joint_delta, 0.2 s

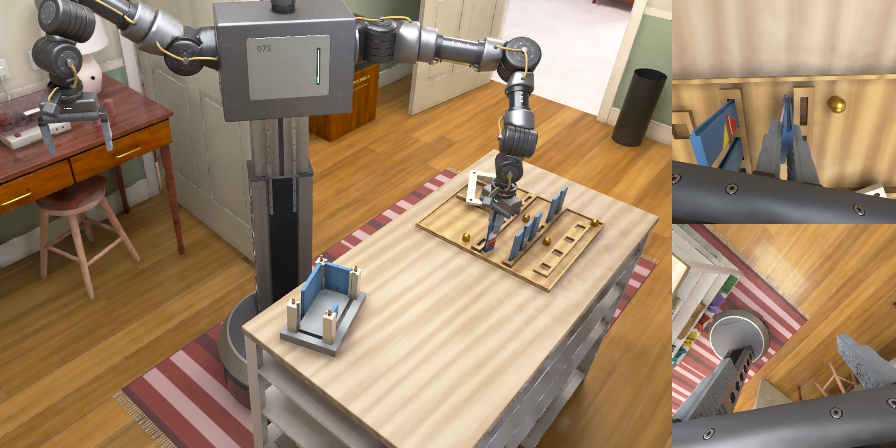R joints -2 127 3 122 -68 31 130, 344 -506 446, 0 0 -100, 0 -100 0, 110. L joints 87 73 -125 98 -52 -6 -135, 374 554 92, 0 0 -100, -93 -38 0, 8. Torso joints 910. Base. Camera 1608 -226 1141, -77 19 -61, 22 98 3

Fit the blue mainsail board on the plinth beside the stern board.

R502499499501499500500500 L525514509520467499505492 B500500500
